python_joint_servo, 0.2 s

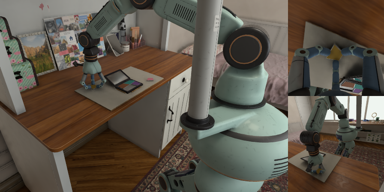R joints -34 60 66 -7 47 107, 503 359 12, 1 0 -100, 35 -94 0, 31, tips 0 -24 132, 21 11 133, -21 11 133. Torso joints 261. Base. Camera -410 535 515, 76 -40 -52, -44 -90 5
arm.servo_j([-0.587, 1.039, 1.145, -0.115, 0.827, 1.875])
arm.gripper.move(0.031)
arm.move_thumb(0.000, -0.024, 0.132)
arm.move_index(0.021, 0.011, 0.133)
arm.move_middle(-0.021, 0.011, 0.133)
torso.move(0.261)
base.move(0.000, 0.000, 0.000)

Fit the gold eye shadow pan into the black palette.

arm.servo_j([-0.588, 1.031, 1.149, -0.115, 0.831, 1.875])
arm.gripper.move(0.016)
arm.move_thumb(0.000, -0.022, 0.131)
arm.move_index(0.015, 0.009, 0.130)
arm.move_middle(-0.014, 0.009, 0.130)
